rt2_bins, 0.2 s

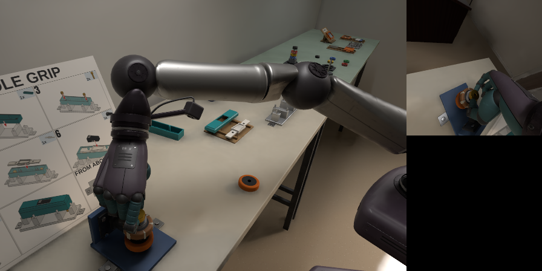R 347 600 877, -1 1 -100, -76 65 1, 10, tips 17 29 106, 17 64 109, 6 45 63, -10 43 56, -22 42 51. Base. Camera 20 760 1263, 63 -58 -52, -64 -76 7

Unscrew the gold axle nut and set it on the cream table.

0 128 129 130 128 128 128 255 128 128 128 128 128 128 128 128 128 128 128 128 128 128 128 128 128 128
